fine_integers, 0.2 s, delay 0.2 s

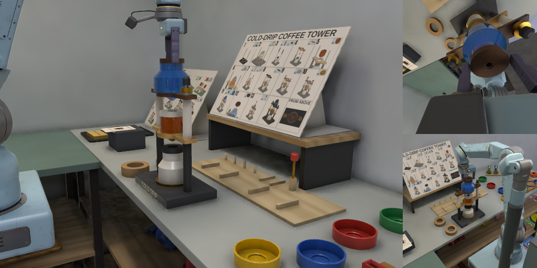R 496 4 1141, 0 0 -100, -24 -97 0, 65. Camera 115 -840 1146, 48 85 -21, 87 -49 0
49642,363,114103,31159,-3748,-2,6539

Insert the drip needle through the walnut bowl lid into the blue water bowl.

49604,497,114200,31159,-3747,10,6452
